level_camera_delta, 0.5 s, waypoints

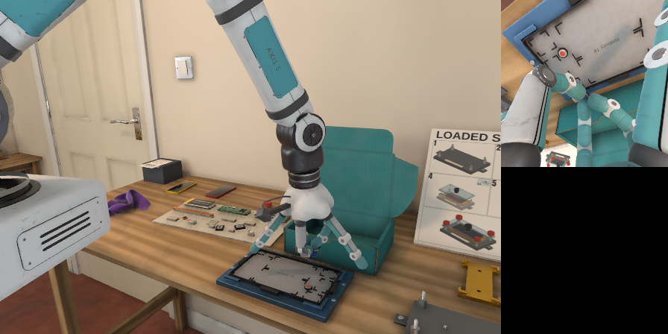R 108 367 658, 9 99 8, 40 -11 91, 8, tips 0 -12 132, 109 -35 133, 8 10 132, -7 9 132, -106 -34 135. Base. Camera 442, -1 27 96, 100 4 0

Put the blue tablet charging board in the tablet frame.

R524536461492509513498t500501500i500500500m499499500r501499499l500500500 B500500500
